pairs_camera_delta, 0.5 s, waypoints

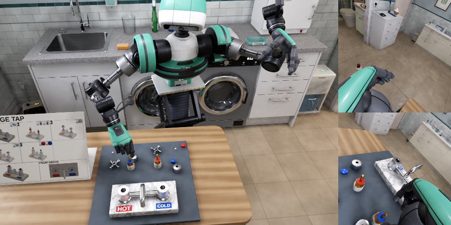R -172 162 1073, 8 74 67, 54 53 -66, 29, tips 15 16 124, 15 78 126, 6 43 74, -10 40 66, -22 39 59. L 389 -179 921, -49 87 -7, -84 -46 28, 96, tips 15 12 123, 21 -106 124, 4 -106 125, -13 -107 122, -28 -104 102. Base. Camera 923, -1 -78 -63

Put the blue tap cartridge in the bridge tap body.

R: position x=+1 y=+47 z=+33 rotation rx=-0.5 ry=-0.4 rz=-0.3 grip=-12 thumb thumb_x=+0 thumb_y=+8 thumb_z=+0 index index_x=+0 index_y=-10 index_z=+0 middle middle_x=+0 middle_y=+0 middle_z=+0 ring ring_x=+0 ring_y=-1 ring_z=+0 little little_x=+0 little_y=-1 little_z=+0 | L: position x=+0 y=+0 z=+0 | base forward=+0 left=+0 turn_left=+0.0
